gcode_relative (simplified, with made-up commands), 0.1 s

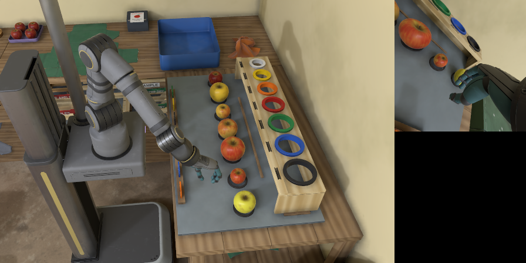R 385 -226 124, 1 -1 -100, 99 -14 1, 22, tips 13 22 105, 18 56 105, 3 57 106. Base. Camera 279 -925 1028, 7 71 -70, 99 -10 0

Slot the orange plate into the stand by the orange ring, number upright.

G91 G1 X-16.4 Y5.0 Z-6.9 A0.2 B0.1 C1.5 S22.2
